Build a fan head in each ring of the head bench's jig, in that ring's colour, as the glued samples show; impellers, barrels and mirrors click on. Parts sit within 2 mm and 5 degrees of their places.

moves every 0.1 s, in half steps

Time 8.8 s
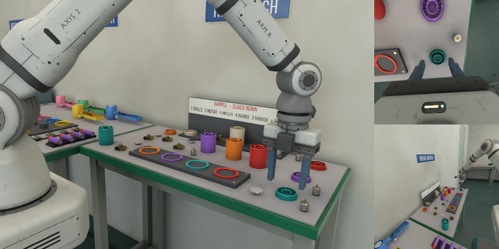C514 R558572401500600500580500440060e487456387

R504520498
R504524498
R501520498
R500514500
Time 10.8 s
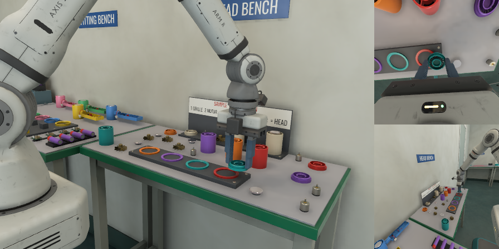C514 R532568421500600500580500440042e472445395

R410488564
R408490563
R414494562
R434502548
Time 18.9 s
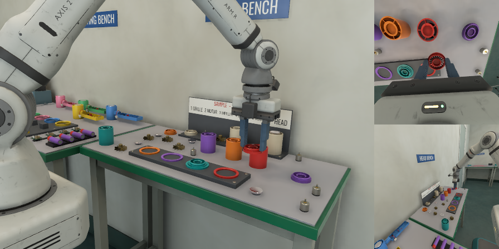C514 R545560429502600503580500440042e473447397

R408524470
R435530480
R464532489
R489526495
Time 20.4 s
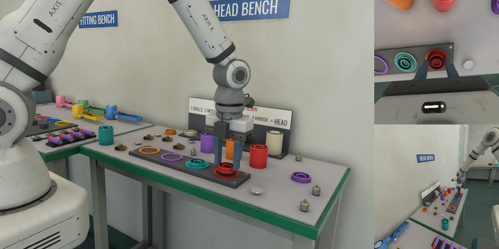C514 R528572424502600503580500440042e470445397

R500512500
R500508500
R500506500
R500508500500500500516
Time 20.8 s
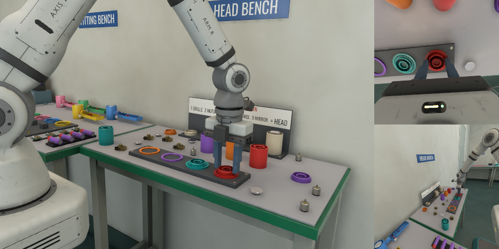C514 R528574424502600503580500440042e471445397

hold
hold
hold
hold
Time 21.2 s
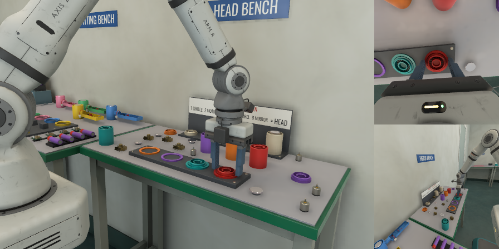C514 R528575424502600503580500440058e471446397

hold
R507486500
R519474500
R547474501
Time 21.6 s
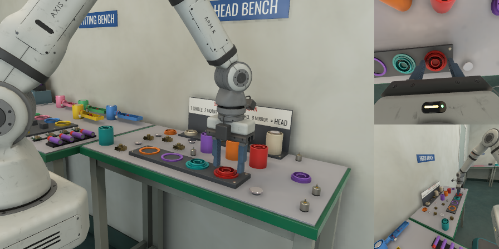C514 R530572424502600503580500440058e471445397

R574484502499500502500
R596492501
R603494501497500501500
R603494501
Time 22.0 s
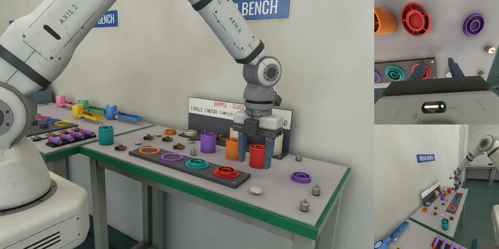C514 R548569424501600502580500440058e480452397

R605496502497500501500
R605500502
R600504502
R575510500500500500500
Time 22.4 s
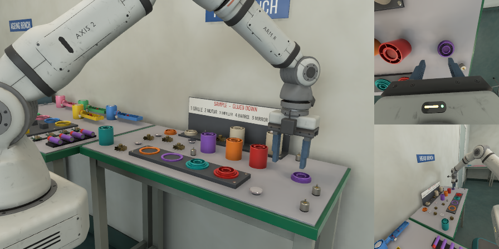C514 R567569424500600500580500440058e493465398

R549512500
R523512501
R507508500
hold
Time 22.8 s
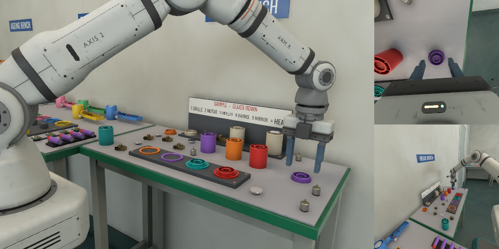C514 R576572424500600500580501440058e497471399

hold
hold
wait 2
R498512499
R498522499
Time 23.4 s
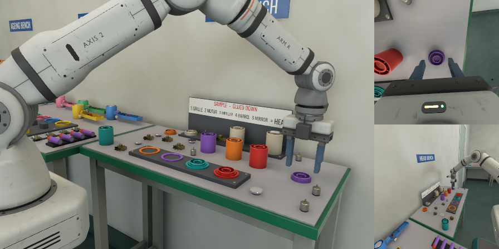C514 R576573424500600500580500440058e498471399

R498524499
R500518500
R498514499
R500510500500500500460
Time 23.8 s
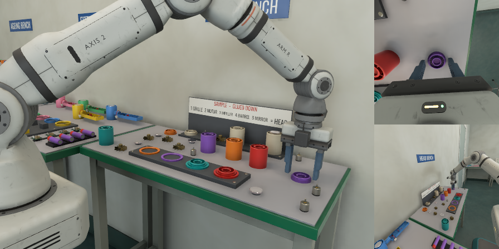C514 R576577424500600500580500440058e499473399

R500504500500500500460
R502502501500500500460
R502500501500500500460
R500500500500500500460
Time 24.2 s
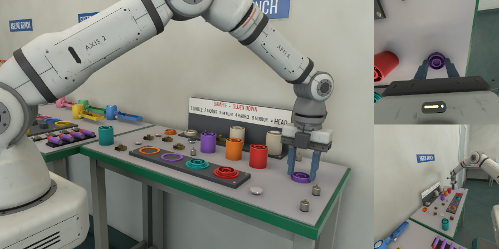C514 R576578424500600500580500440043e499474399

R500500500500500500490
R500496500500500500490
R500486500500500500490
R496470502
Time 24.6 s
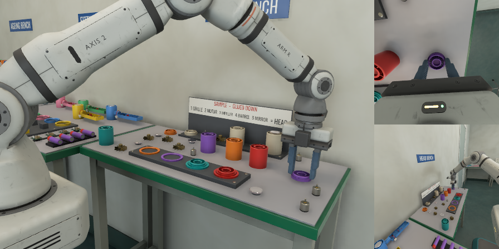C514 R576576424500600500580500440043e499473399

R480448506
R462434511
R435436521
R412450527
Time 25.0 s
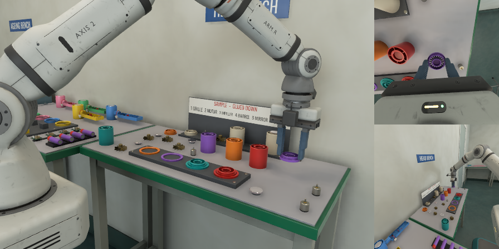C514 R566564428500600500580500440043e491463399

R398468530
R395480531499500502500
R394490533
R394496533
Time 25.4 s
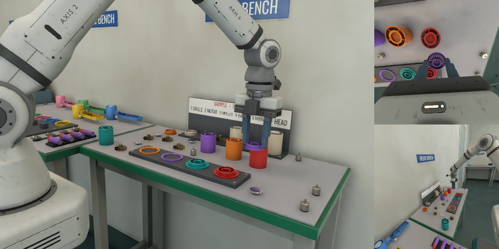C514 R547560434500600500580500440043e476450401

R393498532
R393498532
R393500532
R393500532
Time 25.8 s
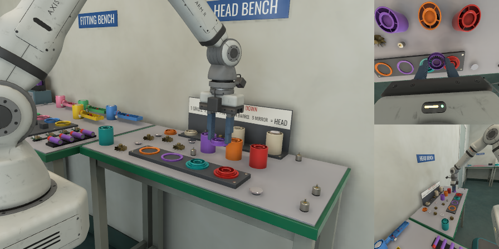C514 R524560441500600500580500440043e463443402

R394504533500500500500
R394508533
R395516531
R404524529
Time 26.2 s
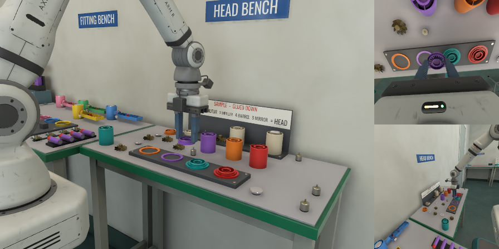C514 R499562448501600500580499440043e452438404

R431532523
R461534513
R485526505
R496512500
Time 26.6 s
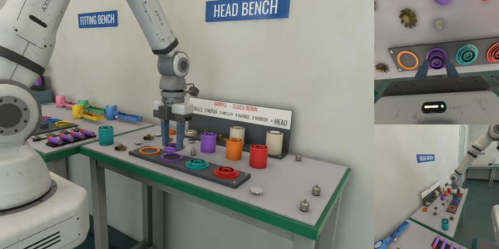C514 R491568451500600500580500440043e450439407

R500504500
hold
hold
hold
hold
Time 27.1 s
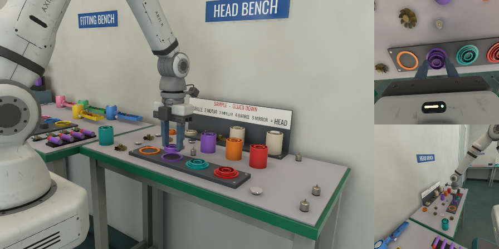C514 R491569451500600500580500440043e450439408

R499512497
R499522497
R499524497
R498518499
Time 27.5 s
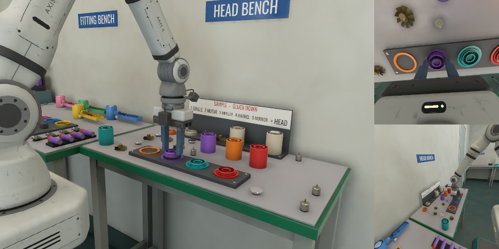C514 R491573450500600500580500440043e452440409

R498514499
R500510500
R500506500
R500502500500500500515
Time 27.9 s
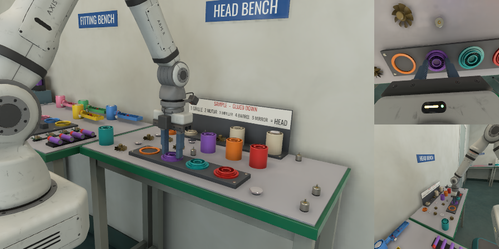C514 R491575450500600500580500440043e453441411

hold
hold
hold
R501500498
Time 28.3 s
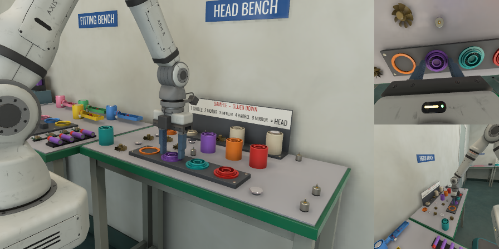C514 R491575450500600500580500440058e453441411

hold
R500500500
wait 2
R500486507500500500503
R499472521
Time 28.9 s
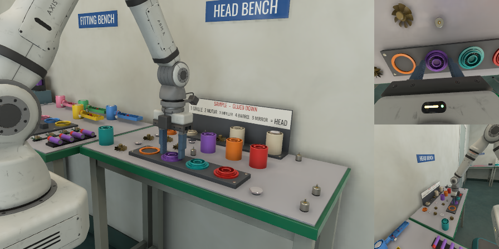C514 R491575450500600500580500440058e453441410

R496472552
R494484581
R494494603
R493496612
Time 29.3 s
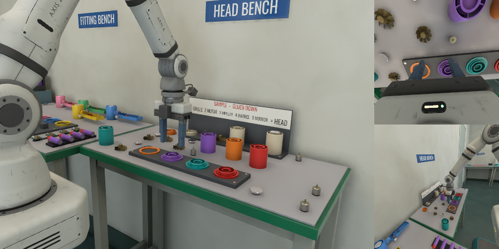C514 R490570466500600500580500440061e452443416

R491498615
R491498615
R492498613
R492498613
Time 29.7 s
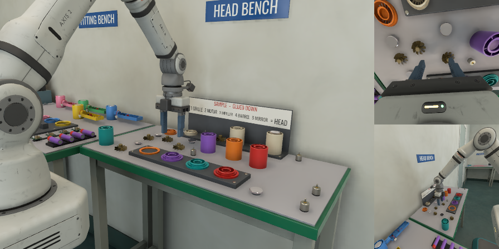C514 R489569490500600499580500440061e452451429

R492500613
R491500615
R491502615
R493504609
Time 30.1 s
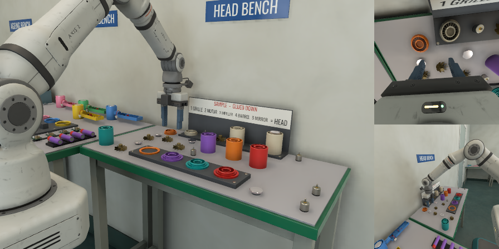C514 R487569515500600499580500440061e452464443

R494510584
R496512554
R498510525
R500508507
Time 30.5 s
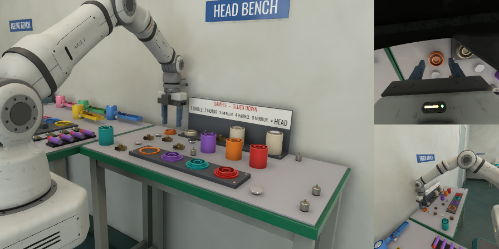C514 R486571528500600499580500440061e452473451

R502504501
hold
hold
hold
hold
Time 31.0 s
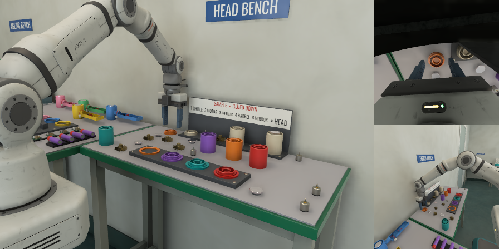C514 R486572528500600500580500440061e453474451

R494504494
R490508489
R491512492
R497514498
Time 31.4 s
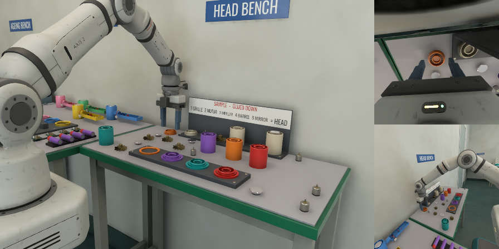C514 R485574526500600500580500440061e452473451

R500516500
R500516500
R500512500
R500510500500500500460
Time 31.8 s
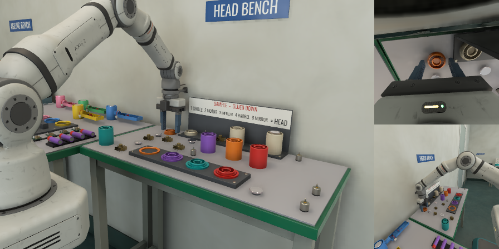C514 R485577527500600500580500440061e452474452

R500504500500500500460
R502500501500500500460
hold
R500500500500500500460
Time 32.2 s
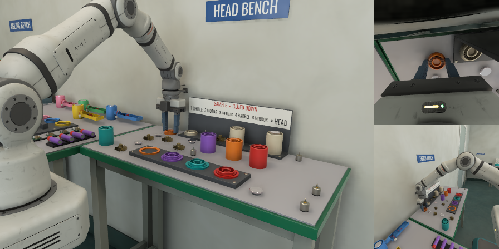C514 R485577527500600500580500440043e453475452

R500500500500500500460
R500498500500500500490
R498488499500500500490
R499474494500500500490
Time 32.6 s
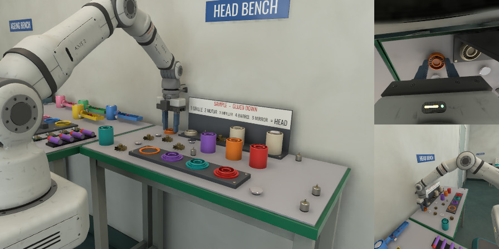C514 R485577527500600500580500440042e452474452

R495462473
R491460447
R485468422
R482482408
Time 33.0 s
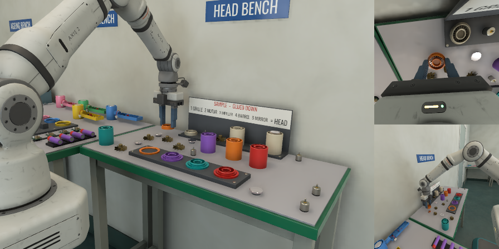C514 R483569517500600500580500440042e450464444

R482490401
R482492401
R482490401
R482492401
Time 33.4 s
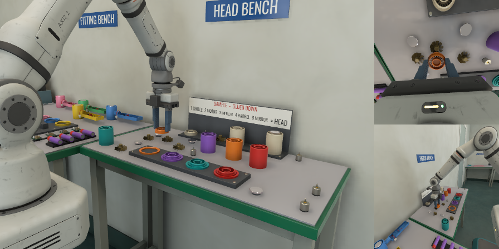C514 R479568496500600500580500440042e447451431

R482492401
R482494401
R482496401
R482500406
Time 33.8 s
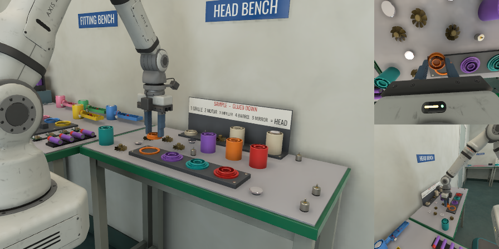C514 R475567473500600500580500440042e444442419

R487504428
R491508454
R495510478
R498508492
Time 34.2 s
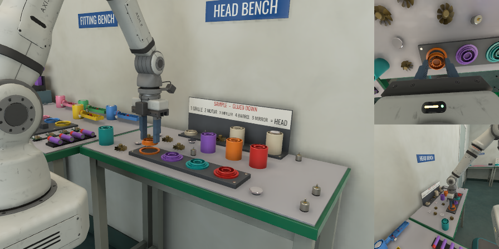C514 R473568464500600500580500440042e442439413

R500504500
hold
hold
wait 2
R500512500
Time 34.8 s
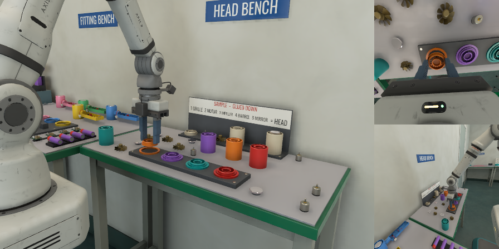C514 R473569464500600500580500440042e443439413

R498522499
R499524497
R498518499
R500514500
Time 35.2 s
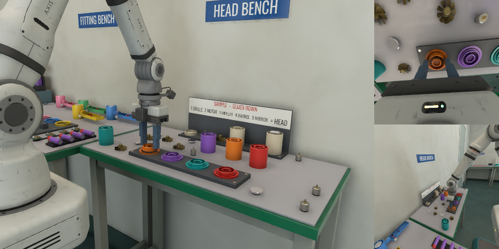C514 R473573464500600500580500440042e444441416

R500510500
R500506500
R500504500501500498516
R500502500
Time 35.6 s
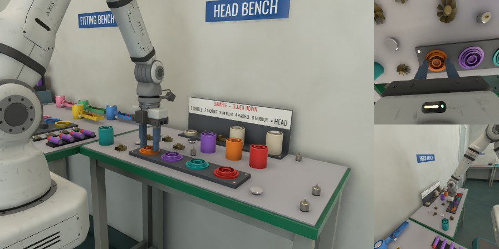C514 R473575464500600500580500440042e445441417

R500500500500500500500
hold
hold
hold
hold
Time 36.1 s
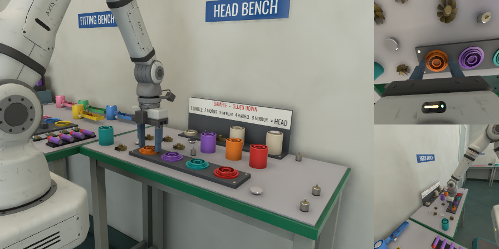C514 R473575464500600500580500440058e445441417

R500500500
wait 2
R500482500
R503460499500500500474
R517434499
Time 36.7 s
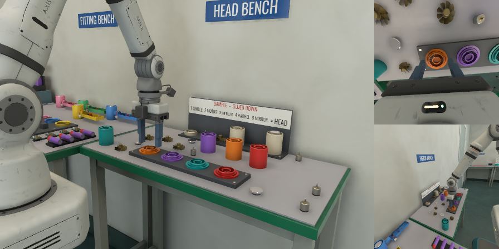C514 R474569464500600500580500440058e443440415

R534422498
R560426498
R583438496
R601458497
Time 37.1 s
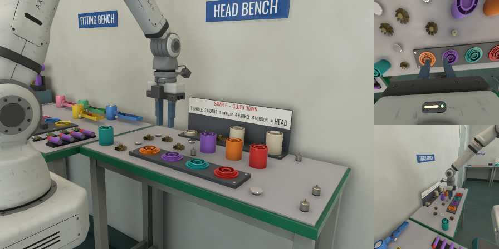C514 R485556463500600500580500440032e443436407

R609474496
R612488495
R612496495
R612500495
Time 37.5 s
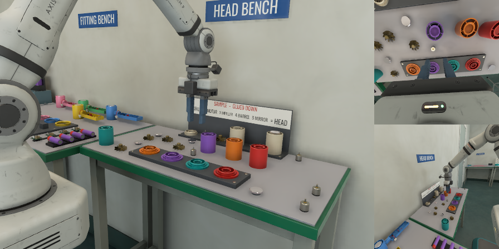C514 R511552462500600500580500440032e454441409

R614500496
R614500496
R614500496
R612500495
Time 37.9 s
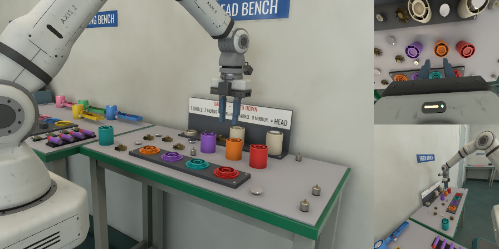C514 R535552461500600500580500440032e468449412

R612500495
R612502495
R614502496
R614500496
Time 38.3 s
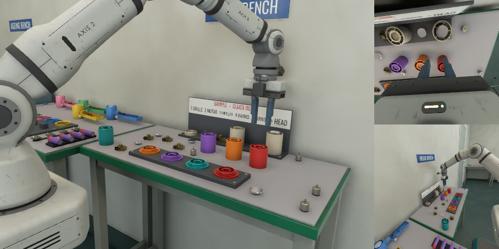C514 R559552460500600500580500440032e483462414

R611500497
R606500496
R604502497
R582528497
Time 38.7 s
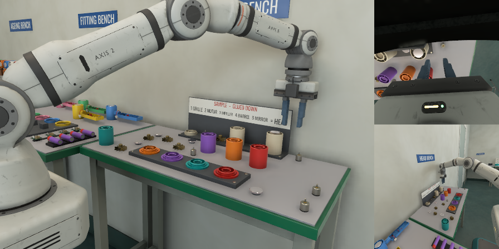C514 R581553459500600499580500440032e498483416

R559566497
R532574499
R513560501
R502534501
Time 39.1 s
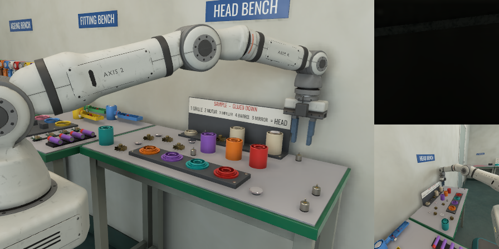C514 R587566459500600499580500440032e504499417

R500518500
R500506500
R500502500
hold
hold
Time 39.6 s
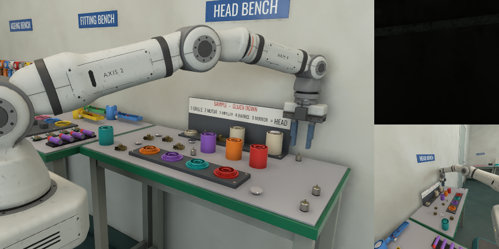C514 R587568459500600500580500440032e505500417

hold
R498514499
R497530498
R498536499
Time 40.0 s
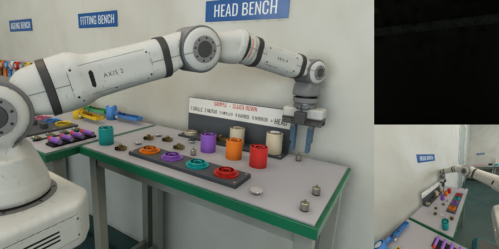C514 R587572459500600500580500440032e505500417

R500530500
R498520499
R498512499502500501468
R502504501
